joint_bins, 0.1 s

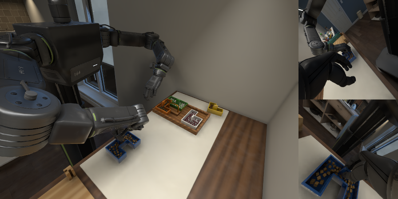R joints 84 39 -116 104 117 -68 -107, 345 -129 55, 0 0 -100, -94 34 0, 3, tips 12 32 104, 20 48 105, 6 47 105, -8 34 49, -17 31 48. L joints 83 47 -94 110 112 -59 -55, 413 81 169, 0 0 -100, 32 95 0, 24, tips 13 -21 104, 20 -57 105, 5 -57 105, -8 -34 55, -17 -32 50. Torso joints 833. Base. Camera 584 -480 534, -25 80 -54, 95 32 4

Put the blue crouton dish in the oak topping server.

132 131 129 132 130 126 131 0 128 128 128 128 128 128 128 128 128 128 128 128 128 128 128 128 128 128 128 128 128 128 75 128 128 128 128 128 128 128 128 128 128 128 128 128 128 128 128 128 128 128
